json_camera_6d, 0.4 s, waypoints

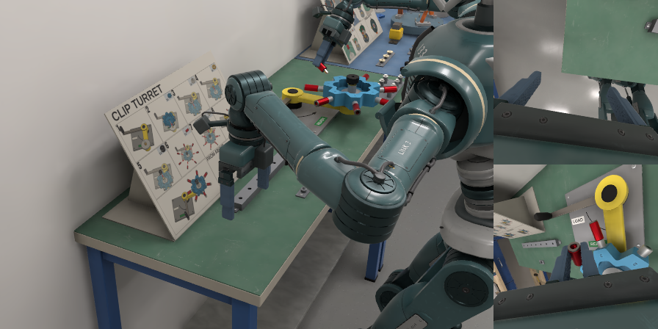R 203 -286 1764, -45 89 9, 37 9 92, 18. L -1 58 1138, -1 86 50, 53 -42 74, 110. Base. Camera 798, 1 -87 -50
{"right": {"position": [0.203, -0.286, 1.764], "rotation": [-0.813, -0.450, 0.371, 0.369, 0.094, 0.924], "gripper": 0.018}, "left": {"position": [-0.001, 0.058, 1.138], "rotation": [-0.850, -0.276, 0.449, 0.527, -0.421, 0.738], "gripper": 0.110}, "base": [0.000, 0.000, 0.000]}

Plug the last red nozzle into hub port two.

{"right": {"position": [0.224, -0.315, 1.841], "rotation": [-0.558, -0.209, 0.803, 0.812, 0.062, 0.580], "gripper": 0.000}, "left": {"position": [-0.001, 0.058, 1.138], "rotation": [-0.850, -0.276, 0.449, 0.527, -0.422, 0.738], "gripper": 0.110}, "base": [0.000, 0.000, 0.000]}
